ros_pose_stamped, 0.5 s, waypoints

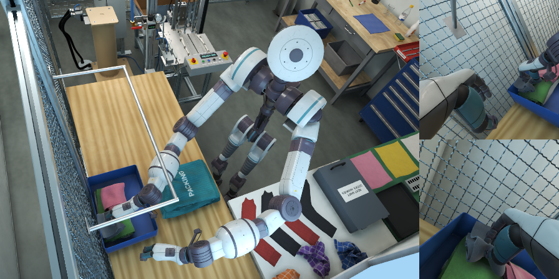R 946 -138 107, 33 -15 -93, 85 -39 36, 7, tips 17 43 152, 31 68 154, 6 72 154. L 944 145 271, 24 -25 -94, -65 68 -34, 51, tips 21 -23 153, 30 -94 154, 6 -93 154. Base. Camera 1167 328 1669, -51 -26 -82, -68 71 19
right_pose: {position: {x: 0.9457, y: -0.1380, z: 0.1065}, orientation: {x: 0.827, y: 0.531, z: 0.099, w: 0.154}}
right_gripper: {position: 0.0066}
right_thumb: {thumb_x: 0.0174, thumb_y: 0.0431, thumb_z: 0.1523}
right_index: {index_x: 0.0307, index_y: 0.0679, index_z: 0.1539}
right_middle: {middle_x: 0.0058, middle_y: 0.0723, middle_z: 0.1539}
left_pose: {position: {x: 0.9442, y: 0.1445, z: 0.2713}, orientation: {x: -0.369, y: 0.913, z: -0.161, w: 0.064}}
left_gripper: {position: 0.0506}
left_thumb: {thumb_x: 0.0212, thumb_y: -0.0226, thumb_z: 0.1529}
left_index: {index_x: 0.0297, index_y: -0.0937, index_z: 0.1543}
left_middle: {middle_x: 0.0058, middle_y: -0.0935, middle_z: 0.1542}
base: {forward: 0.0000, left: 0.0000, turn_left: 0.000}

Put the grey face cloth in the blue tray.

right_pose: {position: {x: 0.9310, y: -0.1303, z: 0.1021}, orientation: {x: 0.838, y: 0.538, z: 0.047, w: 0.076}}
right_gripper: {position: 0.0000}
right_thumb: {thumb_x: 0.0229, thumb_y: 0.0626, thumb_z: 0.1460}
right_index: {index_x: 0.0296, index_y: 0.0559, index_z: 0.1490}
right_middle: {middle_x: 0.0065, middle_y: 0.0663, middle_z: 0.1515}
left_pose: {position: {x: 0.9441, y: 0.1445, z: 0.2713}, orientation: {x: -0.369, y: 0.913, z: -0.161, w: 0.064}}
left_gripper: {position: 0.0510}
left_thumb: {thumb_x: 0.0212, thumb_y: -0.0219, thumb_z: 0.1532}
left_index: {index_x: 0.0296, index_y: -0.0940, index_z: 0.1540}
base: {forward: 0.0000, left: -0.0001, turn_left: 0.000}
